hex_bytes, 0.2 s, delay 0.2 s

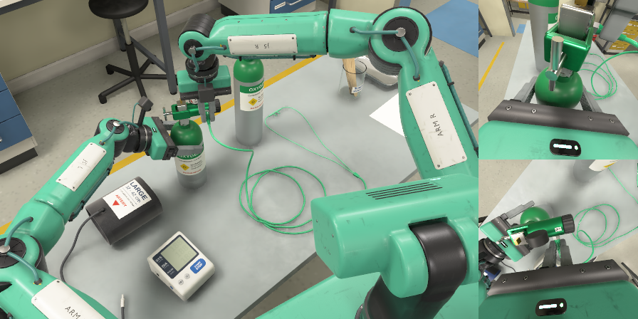R -88 685 757, 0 100 0, 98 0 17, 9. L -141 786 786, 79 44 43, 47 3 -88, 81. Base. Camera 1744, -2 74 67, 100 2 0

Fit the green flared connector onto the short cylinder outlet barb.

7F4800800800800800FFF800800800800800800752800800800
